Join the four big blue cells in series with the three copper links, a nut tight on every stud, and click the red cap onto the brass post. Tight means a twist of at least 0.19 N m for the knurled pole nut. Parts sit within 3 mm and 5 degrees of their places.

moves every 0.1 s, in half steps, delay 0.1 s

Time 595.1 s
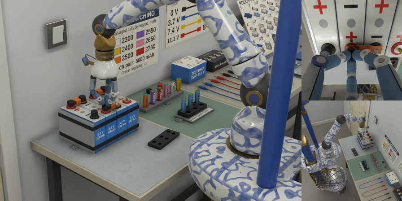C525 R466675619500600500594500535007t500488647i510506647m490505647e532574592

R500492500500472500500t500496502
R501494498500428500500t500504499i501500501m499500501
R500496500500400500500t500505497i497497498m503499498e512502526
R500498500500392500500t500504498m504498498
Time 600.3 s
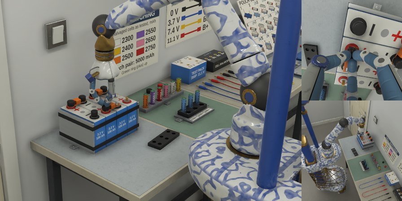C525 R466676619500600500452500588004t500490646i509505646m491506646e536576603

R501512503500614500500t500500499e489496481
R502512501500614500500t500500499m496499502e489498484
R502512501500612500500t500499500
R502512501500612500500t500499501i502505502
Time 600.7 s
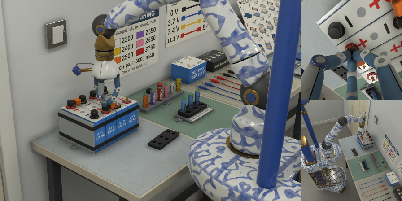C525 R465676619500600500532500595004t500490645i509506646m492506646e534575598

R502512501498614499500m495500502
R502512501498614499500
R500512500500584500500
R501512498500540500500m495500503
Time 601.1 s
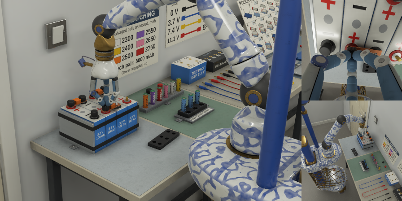C525 R465676619500600500590500544004t500490646i509506646m492505646e532574593

Rt500499501m494499503
Ri503505503
hold
R500504500
R501494498m493500503
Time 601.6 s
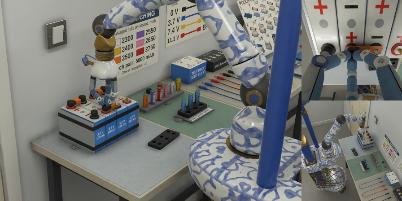C525 R466675619500600500594500535004t500489647i508506647m491505647e532574592

R501490498500474500500
R502494501500430500500i502501501m498501501
R501498503500400500500i499497498m503501498
R499498502500390500500i498496498m504500498e511504528
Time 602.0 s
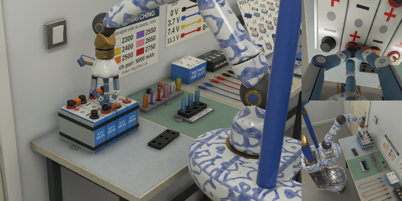C525 R466674619500600500569500572010t500489647i511509648m487505649e533574594

R498498499500390500500m504500498
R500500500500392500500i499498499m502500499
R500500500500392500500
R500500500500390500500
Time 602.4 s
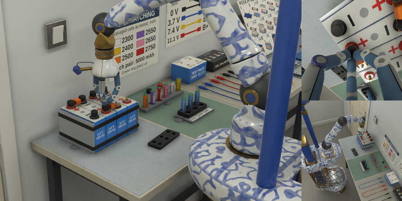C525 R466674619500600500494500600006t500489647i509506647m490505647e535575599

R502500501500390500500
R500500500500392500500e511508531
R500500500500390500500
R501500503500390500500
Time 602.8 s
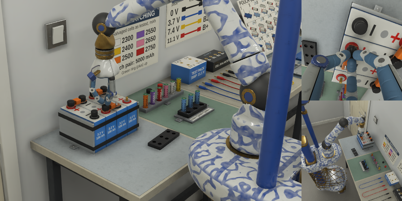C525 R466674619500600500430500571006t500489647i509506647m491505647e537576603

R500500500500390500500
R501500498501392498500
R500500500501392498500
R500500500500390500500e509518534
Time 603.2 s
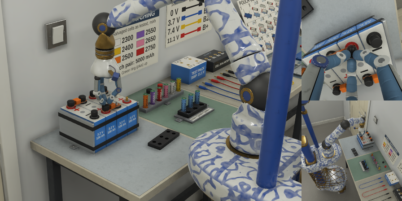C525 R466674619500600501400500497006t500489647i509506647m491505647e539578608

R500502500500390500500
R502500501500390500500
R500500500500390500500
R500500500500390500500
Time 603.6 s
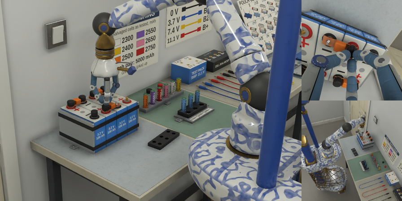C525 R466674619500600500443500418006t500489647i509506647m491505647e542582617

R500500500500392500500e507524533
R500500500501392498500
R500500500500390500500
R501500498500390500500
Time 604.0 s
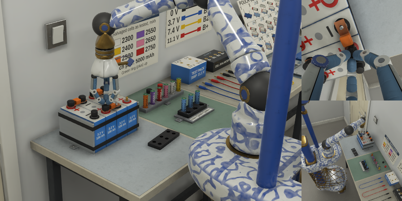C525 R466674619500600500511500401006t500489647i509506647m491505647e543586622

R500500500502392501500e507530530
R500500500502390501500
R500502500500390500500
R500502500501392498500
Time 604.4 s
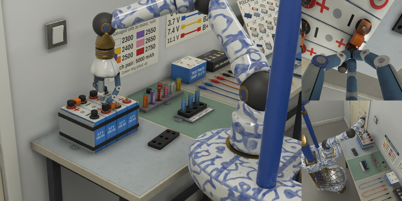C525 R466674619500600500580500440006t500489647i509506647m491505647e544592628

R500506500500420500500
R500516500500464500500
R500518500500520500500
R500512500500572500500e496490491
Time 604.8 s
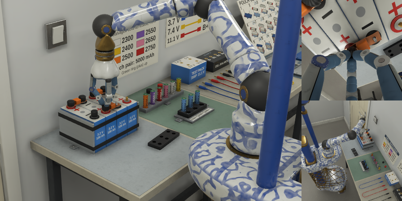C525 R466676619500600500598500481005t500489647i509505646m491505646e544596631

R500510500500602500500e496482483
R500510500500610500500t500501499i500501501e495476478
R500510500500612500500e495474475
R500510500500614500500m499500501
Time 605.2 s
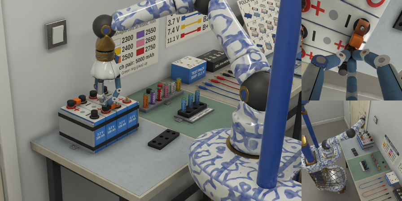C525 R466676619500600500561500421005t500488647i509504646m491505646e544592628

R499510502500612500500
R499510502499612502500t500502499i500502502m498501502
R499510502499612502500i500503502
R499510502498614499500e488484474
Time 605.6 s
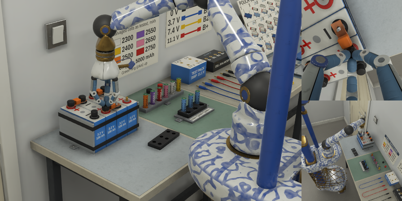C525 R466676619499600500483500401005t500489647i509504646m492505646e542586621

R499512502498614499500e487486475
R499512502500612500500i501503502m498500502e488484474
R499512502500612500500e487486473
R499512502498612499500i501504502m497500502e487486473
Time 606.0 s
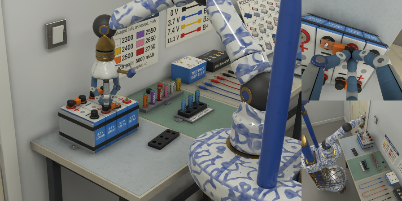C525 R466676619499600500416500445004t500489647i509504646m492506646e541582615

R501512503498612499500e487488473
R502512501501614498500t500502500e487490473
R502512501501614498500i501505502
R499512502498612499500t500502500
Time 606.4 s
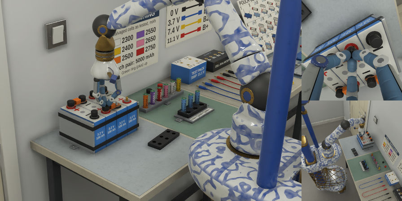C525 R466676619500600501406500534004t500490647i509505647m492506647e538578607

R499512502498612499500i502504502m496499502
R501512503500614500500
R502512501500614500500i502505502
R502512501500612500500t500502499
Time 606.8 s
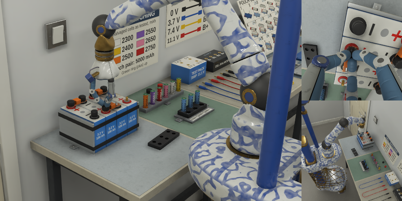C525 R466676619500600500461500592004t500490647i509505647m492506647e535576601

R502512501500612500500m495499502
R502512501500614500500e489498481
R502512501498614499500i502505502e489500484
R502512501498612499500e487500480
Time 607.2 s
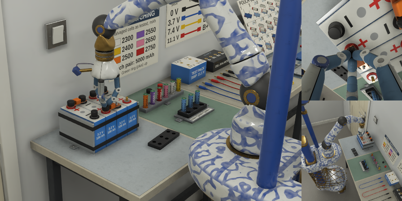C525 R465676619500600500532500595004t500490647i509505647m492506646e534575597

R503512499500612500500t500501498m494499502e488500478
R501512498500614500500
R501512498498584499500
R501512498498540499500i503506502m494499502
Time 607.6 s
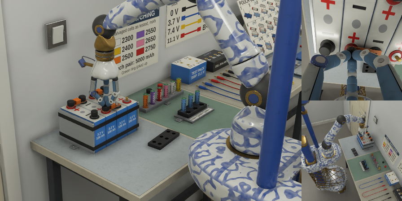C525 R466676619500600500592500540004t500490645i509505646m492505646e532574592

Rt500499501m493499502
hold
R500510500500502500500t500497501i504507503m492500503
R501504498t500491501i510510503m486503503
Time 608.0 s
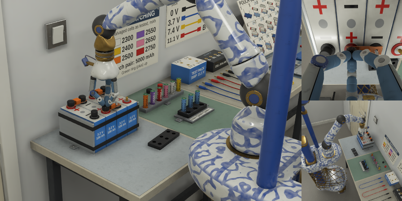C525 R466676619500600500594500535004t500490646i509505646m491505646e531574592

R501494498t500485501i516513502m481507502
R500492500500474500500i517512501m481508501
R500494500500432500500t500496500i507502499m495505499
R500496500500404500500i499496499m504501499
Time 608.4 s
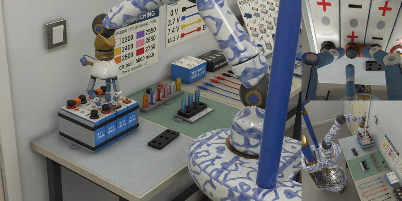C525 R466675619500600500583500556038t500476647i524517647m474511647e532574592

R500498500500396500500i496495499m507500499
R500500500500394500500t500501500i496496500
R500500500500394500500
R499500502500396500500m501499500e509506530
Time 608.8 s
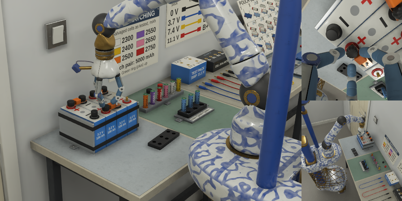C525 R466675619500600500518500598029t500478647i520511647m480512646e534574597

R500500500500396500500
R502500501500394500500
R500500500500394500500
R500500500498394499500
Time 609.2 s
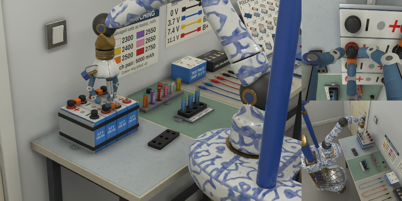C525 R466675619500600500442499582028t500478647i519511647m481511646e537576602

R500500500498396499500
R500500500500396500500e511510528
R500500500502394501500
R500500500500394500500
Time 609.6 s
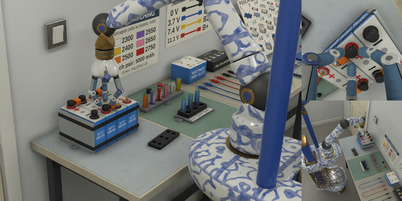C525 R466675619500600500401500516028t500478647i519511647m481511646e539578608

R500500500501394498500
R500500500500396500500e509516530
R500500500500396500500
R502500501500394500500
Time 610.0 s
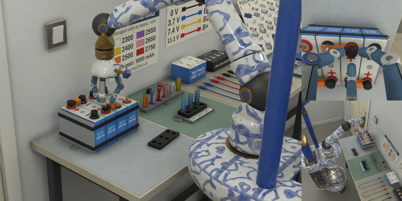C525 R466675619500600500419500441028t500478647i519511647m481511646e541581614

R500500500500394500500
R501502498500396500500e508522531
R500500500500396500500
R500500500502394501500
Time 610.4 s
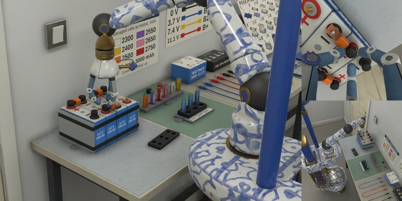C525 R466675619500600500485500401028t500478647i519511647m481511646e542585620

R500500500502394501500
R501508498501422498500
R500518500500466500500
R498518499500492500500
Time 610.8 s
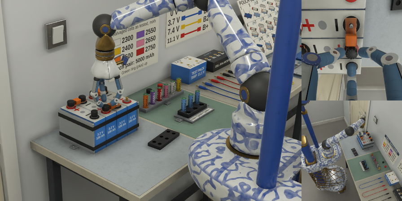C525 R466676619500600500538500408028t500478647i519511647m481511646e543588624

R500508500e499508509
Re501504506
Rt500501500i499499500
Rt500506500i494497500m505497500
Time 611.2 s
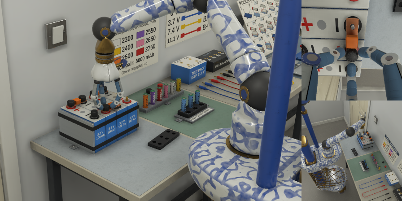C525 R466678619500600500539500408028t500478647i519511647m481511646e543590625

Rt500511500i490495500m510495500
Rt500505498i493496497m506497498
Rt500513493i483490489m516491490
R501502498t500522486i472483477m527484479
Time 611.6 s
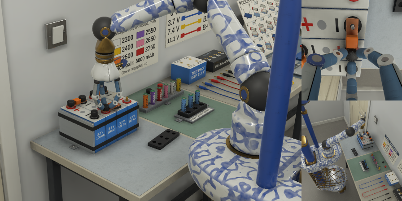C525 R466678619500600500539500408018t500483647i515509647m485508646e543590625

Rt500519489i475485482m523487484
Rt500516491i480488487m519490488
Ri480490487m518490488
Ri479489486m519490487
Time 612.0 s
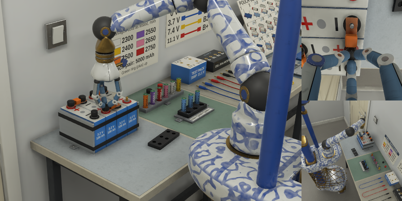C525 R466677618500600500539500408010t500487644i512506645m488506644e543589625

Rt500514492i478489485m520489486
Rt500515491i477488484m521489485
R501506503500526500500i476488483m522488484
R501506503500568500500t500516490i475487482m522488483
R501506503500594500500i475487481m523487482
R501506503500602500500t500517489i474486480m524487481
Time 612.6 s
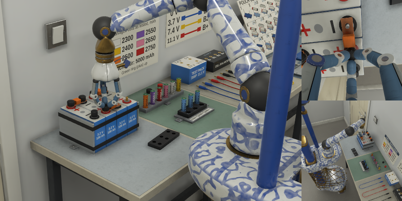C525 R466677618500600500508500400010t500488644i512506645m488506644e542586621

R501506503500602500500e493484477
R502506501500604500500t500519488i472485479m526486480
R502506501500604500500i471485478m526485479
R502506501500604500500t500520487i471484477m527485478
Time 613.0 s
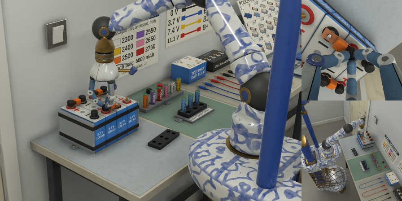C525 R465677619500600500445500417010t500488644i512506644m488506644e541583617

R502506501500602500500
R502506501498604499500
R503506499500604500500
R503506499500602500500e492490479
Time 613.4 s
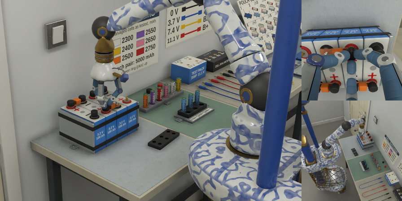C525 R465677619500600500401500488010t500488644i513506645m489506644e538579609

R503506499500602500500
R503506499500602500500
R503506499500594500500
R501506498498578499500
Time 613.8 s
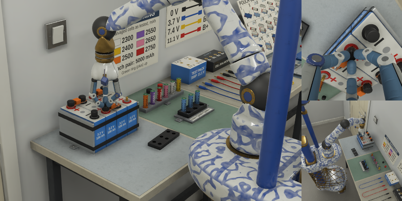C525 R465677619500600500419499558010t500488644i513506645m489506644e536577604

R501506498498566499500
R501506498500564500500
R500506496500564500500
R499506497500564500500
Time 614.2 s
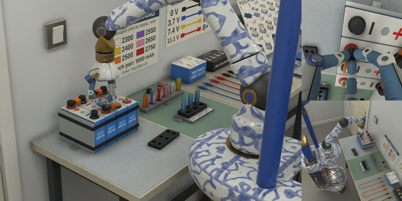C525 R466677619499600500457499590010t500488644i513505645m489507644e535576601

R499506497498554499500
R498500499500480500500
hold
hold
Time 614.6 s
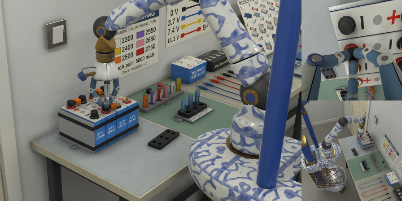C525 R466677619499600500471500596011t500488644i513504645m489508644e535576600

hold
R502502501
R502502501500500500500t500518489i473486479m526485480
Rt500508495i485493490m515491490
Rt500495501i501503499m499500499
Rt500489503i509507502m492505502
